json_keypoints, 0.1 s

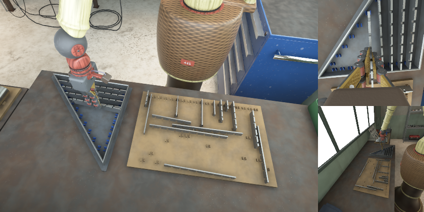R 498 -308 94, 0 1 -100, -100 -3 0, 4. Camera 856 15 714, -55 -11 -83, -26 97 4
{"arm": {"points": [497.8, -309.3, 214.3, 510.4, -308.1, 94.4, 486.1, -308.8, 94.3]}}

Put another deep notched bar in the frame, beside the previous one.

{"arm": {"points": [496.0, -321.7, 208.5, 505.8, -320.7, 88.4, 485.9, -322.5, 88.5]}}
